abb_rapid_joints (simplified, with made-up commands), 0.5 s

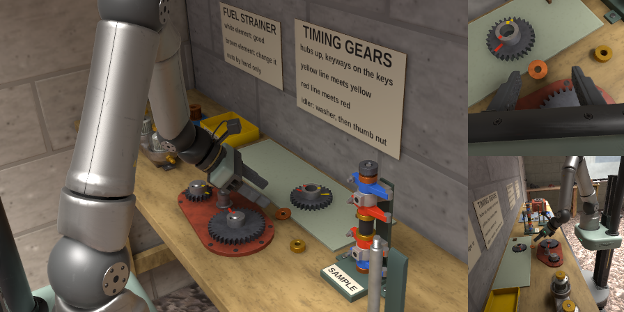R joints -25 24 22 131 -83 54 -36, 445 186 71, 64 -36 -68, -49 -87 1, 64. Torso joints 486. Camera -61 -683 701, 40 78 -47, 87 -49 -8
MoveAbsJ [-25.5,23.8,22.3,131.0,-83.5,54.2,-36.0], v10, fine, tool0;
g_MoveTo 63.9;
Set_torso [485.9];

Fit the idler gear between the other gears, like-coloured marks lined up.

MoveAbsJ [-20.1,29.9,18.7,117.4,-85.8,48.4,-48.8], v300, fine, tool0;
